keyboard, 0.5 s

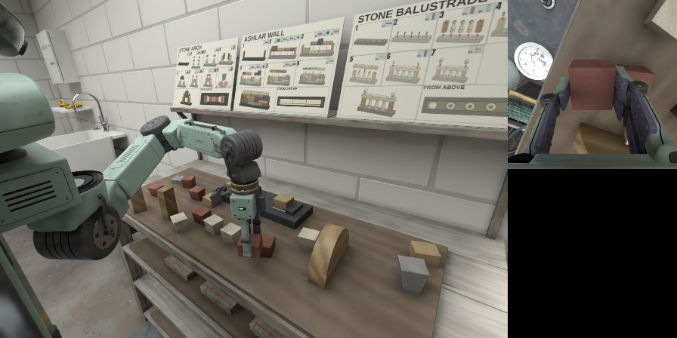R -36 398 510, 0 100 0, 19 0 98, 49. Base. Camera 498, -2 37 93, 100 7 0

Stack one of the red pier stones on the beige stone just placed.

> d42 r30 w96 e11 x6
